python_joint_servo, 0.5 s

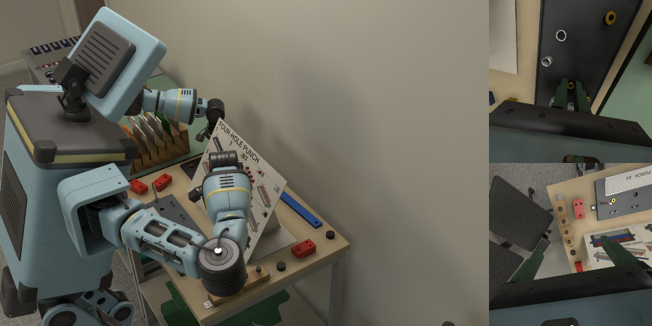R joints 108 71 -80 136 95 -96 65, 341 -295 241, 0 0 -100, 1 100 0, 110. L joints 92 28 -89 55 80 -75 29, 612 263 21, 0 0 -100, 0 100 0, 13. Torso joints 456. Base. Camera -168 -1279 1280, 40 69 -60, 85 -53 -4
right.servo_j([1.891, 1.244, -1.397, 2.365, 1.660, -1.674, 1.134])
right.gripper.move(0.110)
left.servo_j([1.602, 0.482, -1.547, 0.967, 1.404, -1.304, 0.505])
left.gripper.move(0.013)
torso.move(0.456)
base.move(0.000, 0.000, 0.000)

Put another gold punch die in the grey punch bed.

right.servo_j([1.892, 1.244, -1.396, 2.366, 1.660, -1.675, 1.135])
left.servo_j([1.664, 0.657, -1.576, 1.327, 1.407, -1.360, 0.690])
left.gripper.move(0.000)
